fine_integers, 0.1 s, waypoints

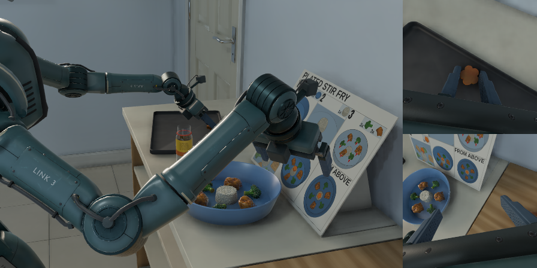R 604 -301 220, 47 44 -76, 67 -74 -1, 110. L 676 447 20, 67 6 -74, 10 -99 1, 34. Base. Camera 193 -1068 611, 27 89 -37, 96 -28 1
60404,-30068,22005,-25535,-9700,-9280,11000,67621,44739,2029,-29038,-1564,-11167,3398,0,0,0

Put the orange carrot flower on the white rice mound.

60347,-30018,22013,-25492,-9705,-9364,11000,67621,44738,2829,-29089,-1602,-11145,2898,-38,-39,2
